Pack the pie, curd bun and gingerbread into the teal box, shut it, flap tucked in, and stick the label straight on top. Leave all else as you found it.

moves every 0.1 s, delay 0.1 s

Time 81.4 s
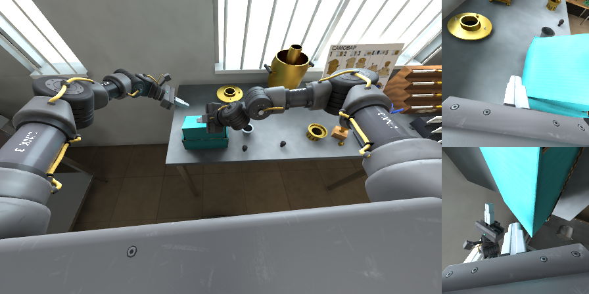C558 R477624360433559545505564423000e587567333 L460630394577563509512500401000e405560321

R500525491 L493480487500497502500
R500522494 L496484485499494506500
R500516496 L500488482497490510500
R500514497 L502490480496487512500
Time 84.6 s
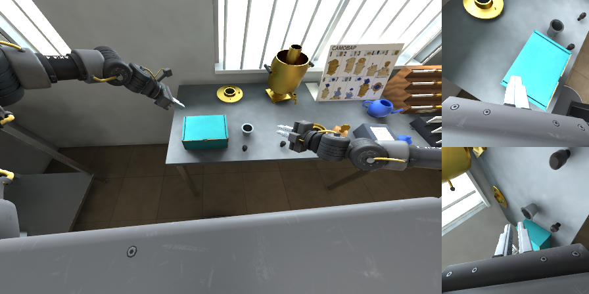C558 R571625351458549577497584445012e653563274 L458619379553582523539500408000e389537314

R561501494505506497500
R561501493505506498500
R560500493505506498503
R560500492505506498500
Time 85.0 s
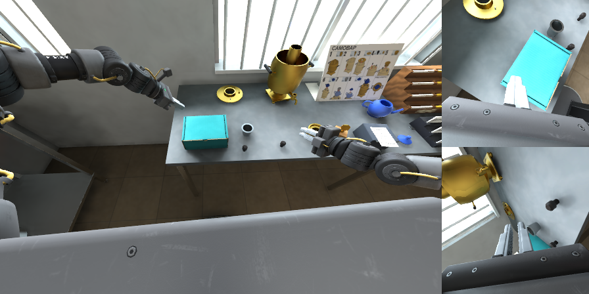C558 R595625348466544583496587452014e658556258 L458619379553581523540500408000e389537314

R561500492505506498500
R561500492505506498500
R560500492505506498503
R561500491505506497500
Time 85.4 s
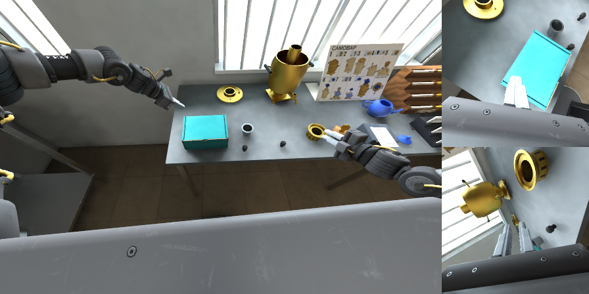C558 R619625344474539588495591458018e660550248 L458619379553581523540500408000e389537314

R560500491505506498500e501494484 Le500499500
R560499491505505498500
R561499491505505498500
R561501490505505498500
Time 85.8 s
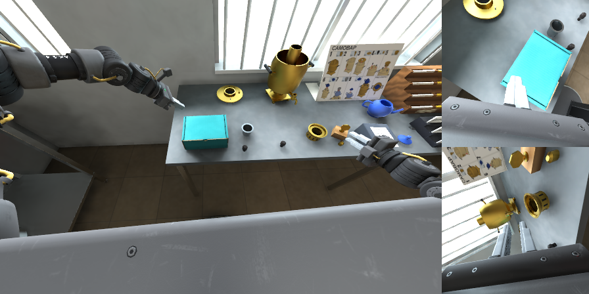C558 R643625340481534592495593465018e660548243 L458619379553581523539500408000e389537314

R560501491505505498503
R560502491505504498500
R561503491505504498500
R560503490505504498500
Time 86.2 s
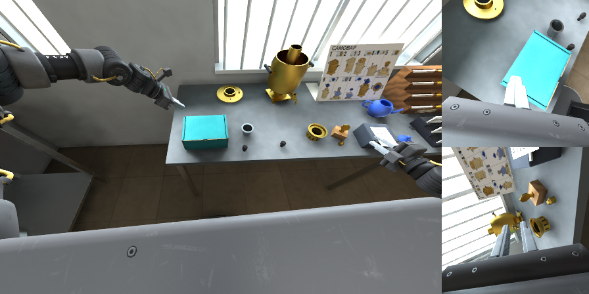C558 R668625336487528595496596471021e660551246 L458619379553582523540500408000e389537314

R559503491505504498503
R553503492504504498500e494534523
R548504493504503498500e491543515
R539504493503503499500
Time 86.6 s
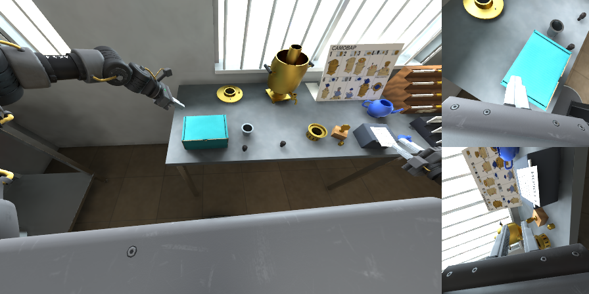C558 R689626333491524597498597476024e658564254 L458619379553582523540500408000e389537314

R531503494503503499500
R520501496
R509501498502502500500
hold
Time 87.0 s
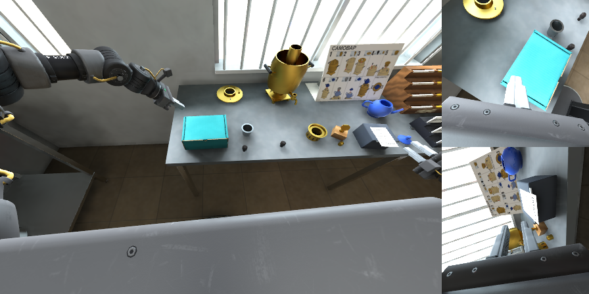C558 R697627331493521597498598479024e654578254 L458619379553582523540500408000e389537314

hold
R501501500
R500509503
R500517505500500499497
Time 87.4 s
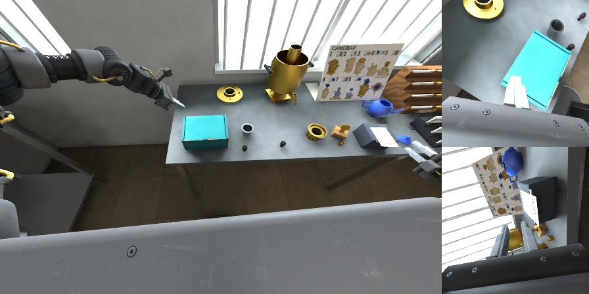C558 R698628331494521598498598479024e654580254 L458619379553581523540500408000e389537314

R500521505
R502517503e485533496
R502514504e486524499
R502514502e485521499 L500499500
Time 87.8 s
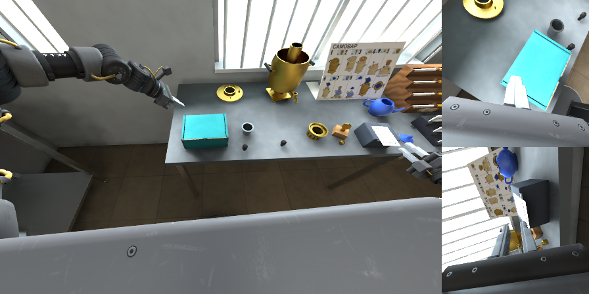C558 R698634333494521598500598479021e649592253 L458618379553581523539500408000e389536314

R500522502e489519499
R501515510
R499511519
R499508522
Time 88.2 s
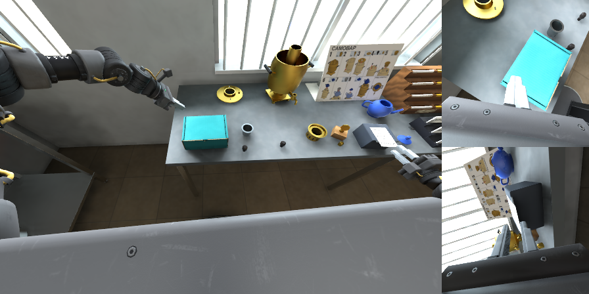C558 R697641337494521598499598479021e644599255 L458619379553582523540500408000e389537314

R499505520
R499502513
hold
hold
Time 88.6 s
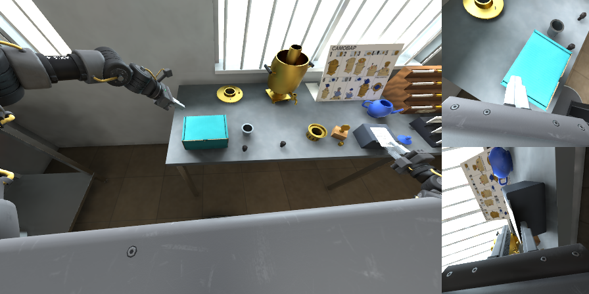C558 R697643342494521598499598479021e643600259 L458619379553582523540500408000e389537314

R501499499500500500479
R500500500
hold
hold
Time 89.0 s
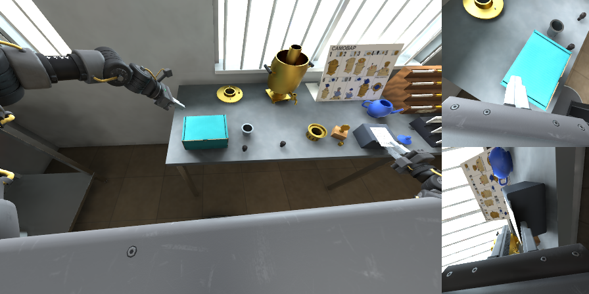C558 R697643342494521598499598479021e643600260 L458619379553582523540500408000e389537314

hold
hold
hold
hold
hold
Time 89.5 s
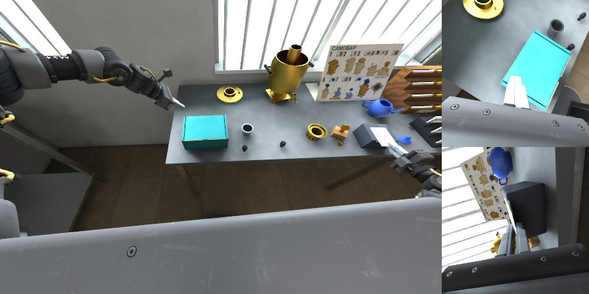C558 R697642343494520598499598480000e643599260 L458619379553581523540500408000e389537314

hold
hold
hold
R500498495
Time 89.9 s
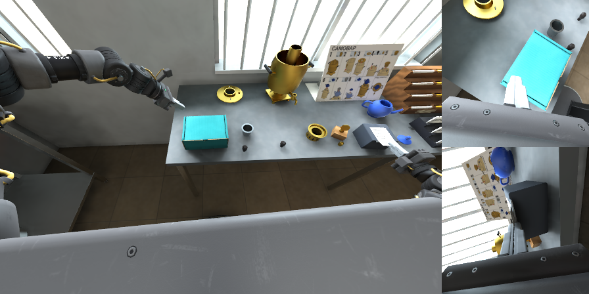C558 R697642343494520598499598480000e643600260 L458619379553581523540500408000e389537314

R500491491498500500500
R499481484e526461477
R498473479499500500500
R498469479
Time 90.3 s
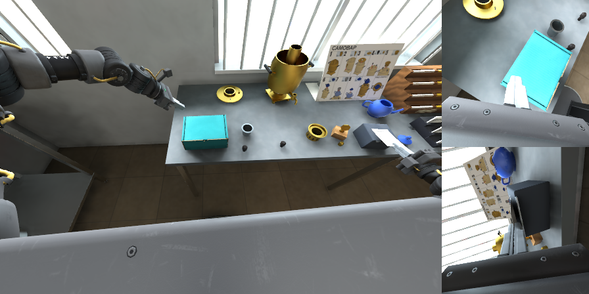C558 R697636338494521598499598479000e651586252 L458619379553582523539500408000e389537314

R498470483
R498475489
R498482493
R499491496
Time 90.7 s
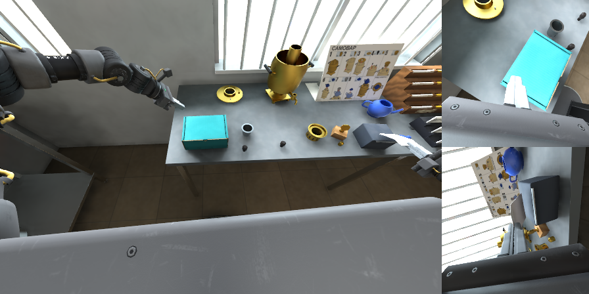C558 R697626332495522597499598478000e657570249 L458619379553582523540500408000e389537314

R500496498
hold
hold
hold
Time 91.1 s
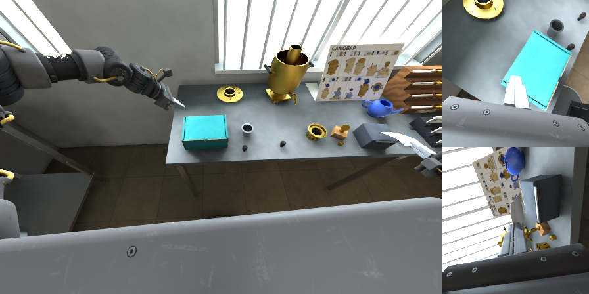C558 R697625332494522597499598478000e657569249 L458619379553582523540500408000e389537314

R490497503
R478494506
R463490510500499500500
R451487513
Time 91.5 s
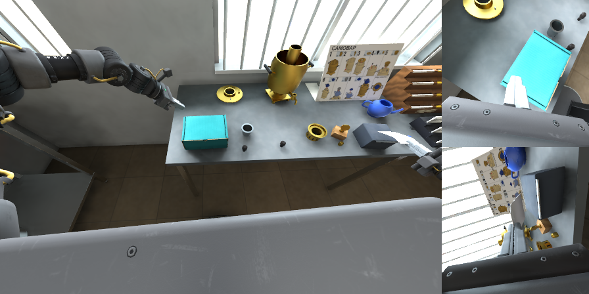C558 R689623334494521598499598479000e659560251 L458619379553582523540500408000e389537314

R443486514500498500500
R440486514
R440488513
R440488512500498500500
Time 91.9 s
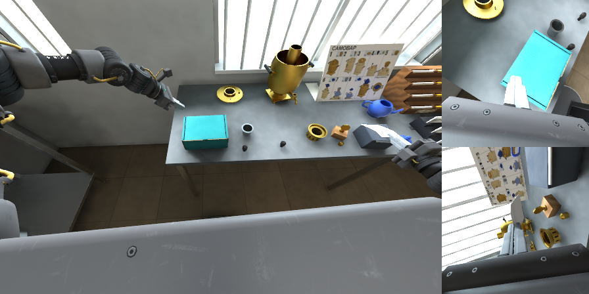C558 R666618340493521597499598479000e659546253 L458619379553582523540500408000e389537314

R439490512500497500500
R438491512500497500500
R438493512500497501500
R438495512500497501500
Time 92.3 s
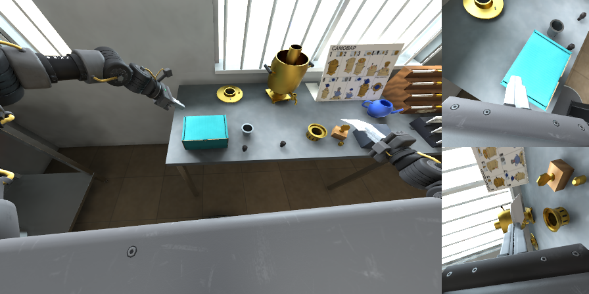C558 R642614345491521597500598478000e659544254 L458619379553582523540500408000e389537314

R438496512500496500500
R439497512500496500500
R439498513500496500500
R438500513500495500500
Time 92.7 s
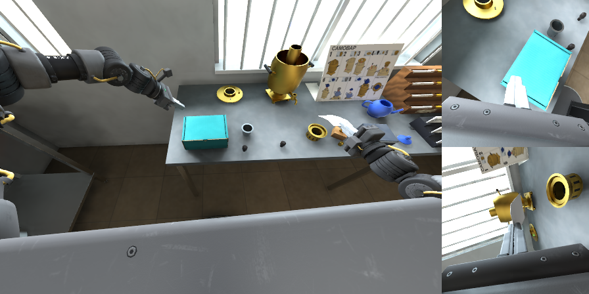C558 R618613350486521597500598478000e659554254 L458619379553582523540500408000e389537314

R438501514500495500500
R439501514500495500500
R440502515500496500500
R439502516500496500500e481555518
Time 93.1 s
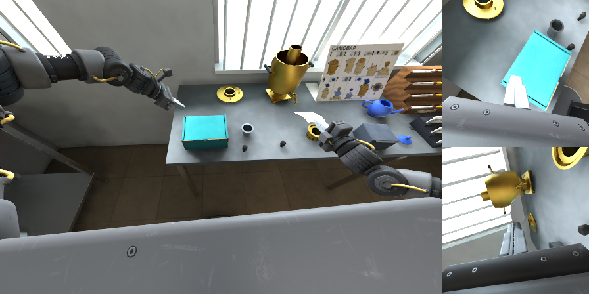C558 R594614356481521596502598479000e655574257 L458619379553582523540500408000e389537314

R439503516500496501500
R439502517500496500500
R440503517500496500500
R440502518500496500500
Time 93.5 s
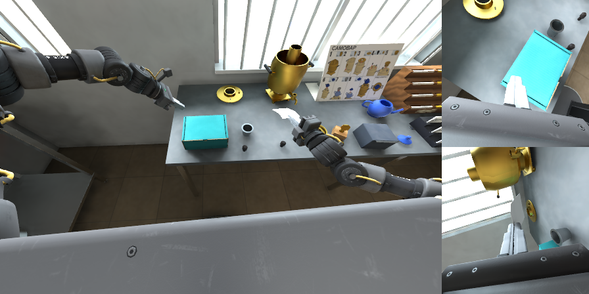C558 R569615363476521595503598479000e643596266 L458619379553582523540500408000e389537314

R441502517
R440502516500498500500
R440502513e443542526
R439502511e437540524
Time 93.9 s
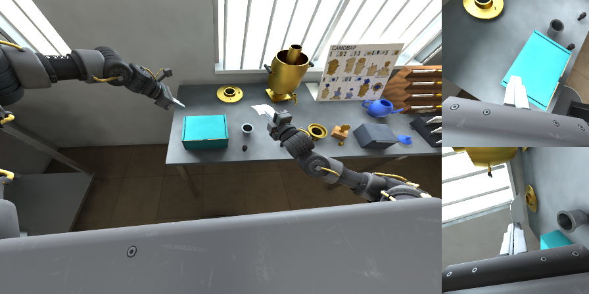C558 R546616370473521594504598479000e623615277 L458619379553582523540500408000e389537314

R439502507500501501500e430539518
R439502504
R439503498500502500500
R440504494500503500500
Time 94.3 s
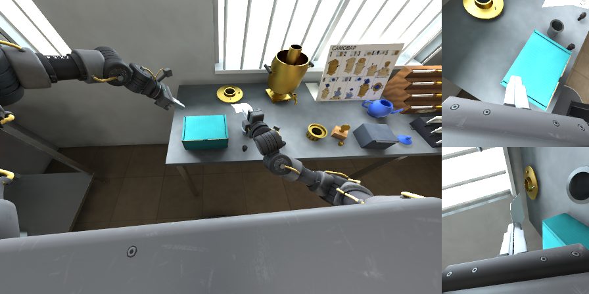C558 R521617372474521594503598479000e594629283 L458619379553582523540500408000e389537314

R441506489500503500500
R442506485500503500500 L501500500
R443508480500504500500e425510485 L509503500
R445510478500505500500e431505482 L519507500
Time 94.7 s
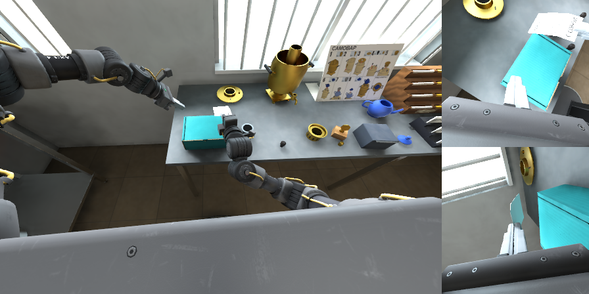C558 R498619367478521595502598479000e563636279 L460619379553581523540500408000e390537314

R454517479500504500500 L532513499500500501500
R464525483500504500500 L542518500
R481530489 L545523500
R493530493 L542525500
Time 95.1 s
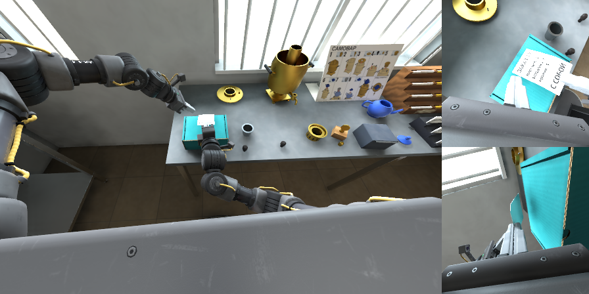C558 R483628360483521596501598479000e547637272 L474626379553582523539500408000e400542320

R500528495 L531523500
R501522495 L521517499
R500513496 L509509500
hold
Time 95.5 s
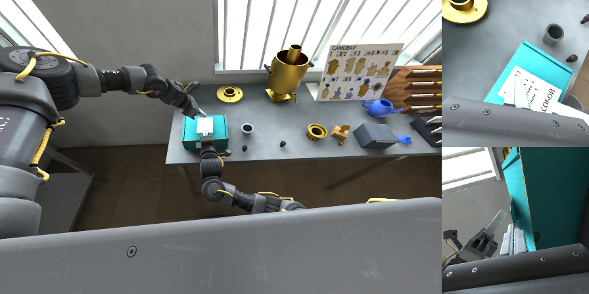C558 R483637358483521596501598479000e549638269 L483634379552582523539500408000e407548322

L500500500
hold
R501500500
hold
hold
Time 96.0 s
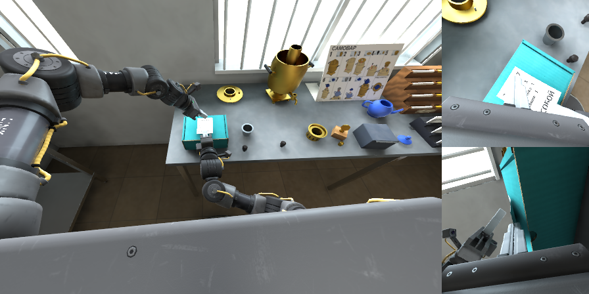C558 R483637358483521596501598479000e549638268 L483634379552582523540501408000e408548323

hold
R501500500
hold
hold
hold
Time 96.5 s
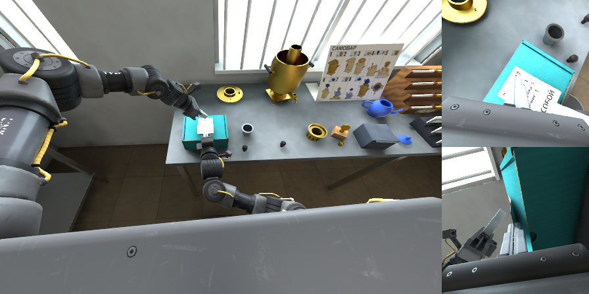C558 R483637358483521596501598479000e550638269 L483634379552582523540501408000e408548323

L501506500499500500500
L501513500
L501516500
R500500501500500500510 L501514500
R500499500500500500507 L500508500
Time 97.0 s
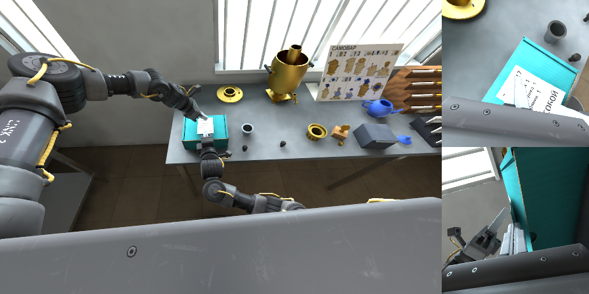C558 R483637358483521596501598479000e550638268 L484638379552582522539500408000e409551323

R500498500500500500510 L500504499
R500498500
R500498500500500500510
hold
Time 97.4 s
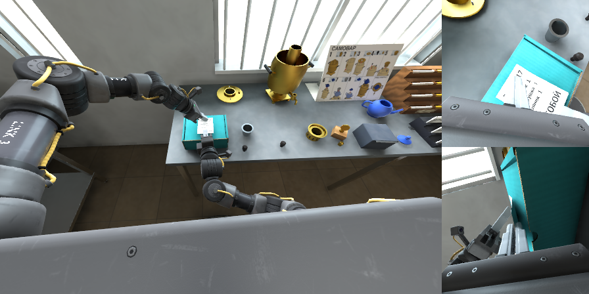C558 R483636358483521596501598479014e549638269 L484639379553582523540500408000e409552323

R500498498
R501497492
R503496485
R505494477 L500500500
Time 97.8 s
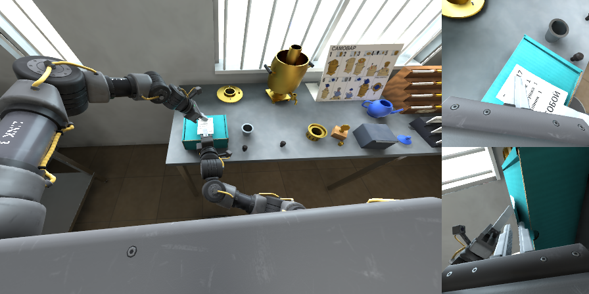C558 R483635356483521596501598479014e550639267 L484639379553582523540500408000e409552323

R507493473500500500503 L500497498
R514490475500498500500e511508474 L501495490
R523489479500496500500 L501493481
R527490485501495500500 L502496476
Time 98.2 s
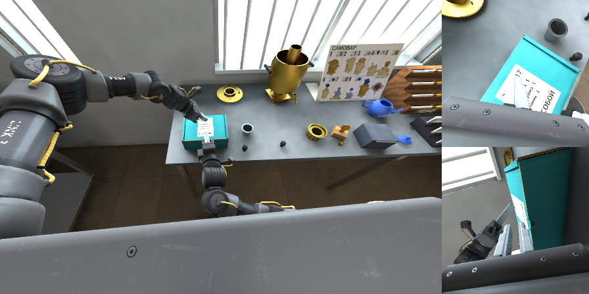C558 R487632346481521596501598479017e554642258 L484638377552582522540500408000e407550322

R524492490501496500500 L502500479
R515496496500497500500 L502507487
L500510494
L499508498
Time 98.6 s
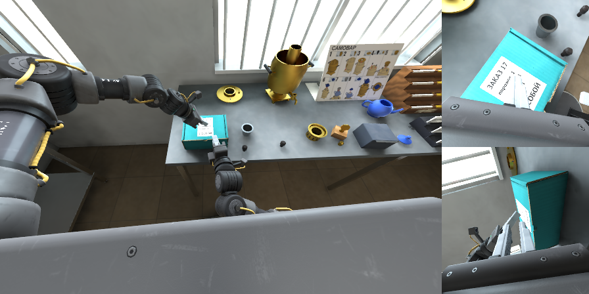C558 R495629343476521595502598479017e563642257 L484638370552582523540500408000e404551321

hold
hold
hold
hold
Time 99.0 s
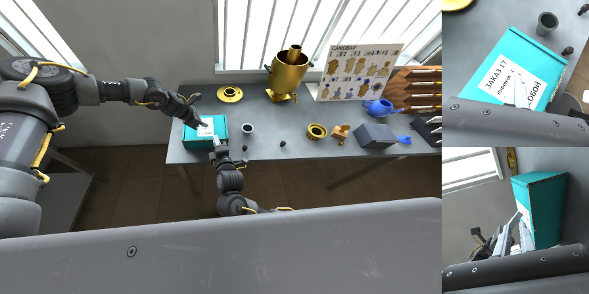C558 R495629343476521595502598479017e563642257 L484639370553582523540500408000e404551321

R500500500 L500502499
L500498494
L500493488e496489499
L501493480e492490498
L502497475
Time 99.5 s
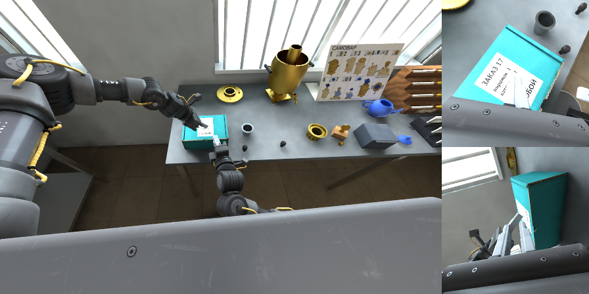C558 R495629342476521595502598479017e563642257 L485637365552582523540500408000e402548321

L502506479
L501510490
L500509497
L500504500
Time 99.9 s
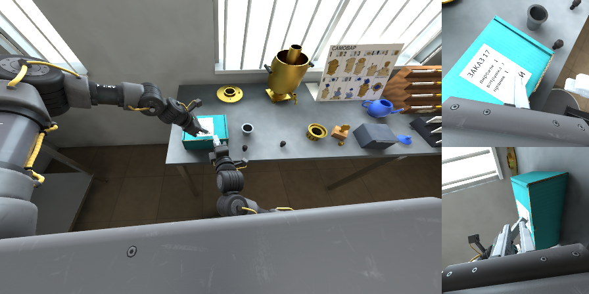C558 R495629343476521595502598479017e563642257 L485639360553582523540500408000e401550320

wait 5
R500500501
hold
hold
hold
L499495500
R503499501500500500506 L495486501499500501512
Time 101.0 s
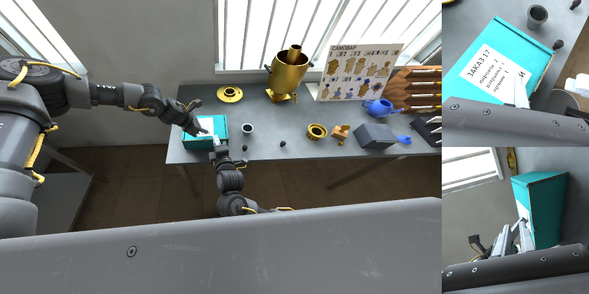C558 R495629343476521595502598479017e563642257 L485639360553582523540500408000e400550320

R513494502500498500500 L484477505
R524488503500497500508 L472474508500500500525
R532484504500496500500 L462472510
R533483505501495500507 L459472511500500500516
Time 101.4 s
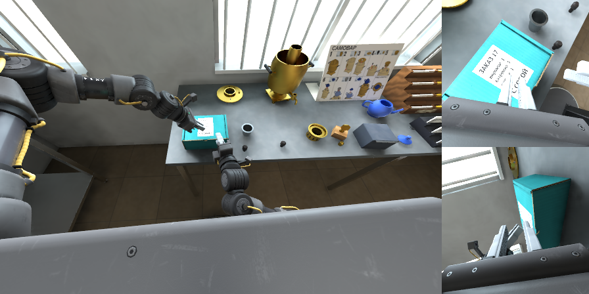C558 R501626344473521594503598479030e572642259 L477631362552582522540500408025e393542316

R532484505501495500500 L459473512
R530486505500496500500e543489516 L463476511499500500505
R523489503500497500500e533489513 L473481508
R515492502e523491509 L481488505500500500500
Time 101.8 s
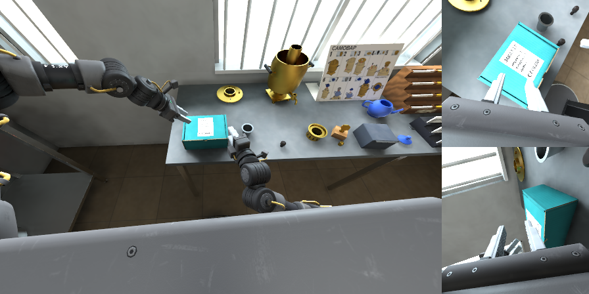C558 R514620345468521592504598479037e588638264 L462620367552582522540499408040e384536311

R507496501e512495504 L490494503
R503499501500500500503e504498502 L496498501
R500500500e501500500
Re500501500
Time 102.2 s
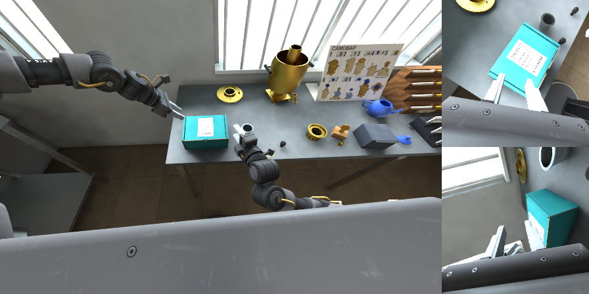C558 R517619346467521592505598480040e592637266 L458618368552582522540500408040e383535310

hold
hold
hold
L500500500
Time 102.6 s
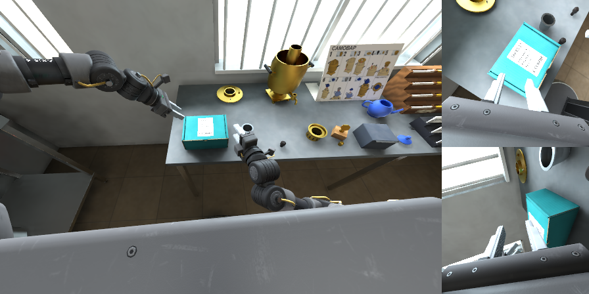C558 R516619346467521592505598480040e591637266 L458618368552582522540500408040e383535310

hold
hold
hold
hold
